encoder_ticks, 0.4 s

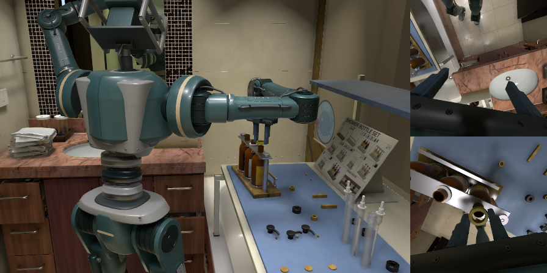R joints 89 64 -85 107 -90 93 58, 438 -311 1074, 1 0 -100, -26 -97 0, 35. L joints -16 142 54 89 143 -109 42, 347 231 1414, 0 0 -100, 0 100 0, 110. Torso joints 492. Base. Camera -816 -667 1462, 87 41 -28, 43 -90 0
3055,2778,1076,3263,1026,3107,2704,35,1869,3665,2660,3061,3675,806,2522,110,492,0,0,2048

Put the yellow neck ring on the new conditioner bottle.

3026,2782,1066,3265,1003,3073,2702,31,1869,3665,2660,3062,3675,806,2522,110,492,0,0,2048
